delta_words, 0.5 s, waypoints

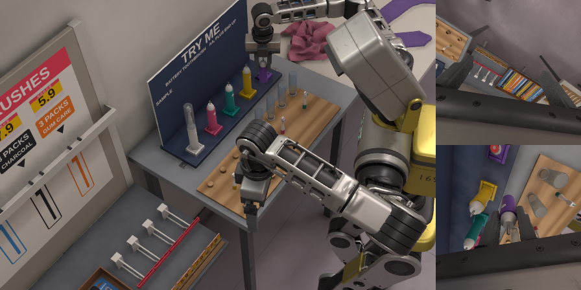R 44 1349 1429, -1 100 -1, 100 1 -7, 27. L 6 1038 683, 0 100 0, -27 0 -96, 110. Base. Camera 1514, -6 77 63, 100 8 0

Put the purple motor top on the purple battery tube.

R right 8 down 6 away 92 ccw 33 close 3 L away 1 B500500500
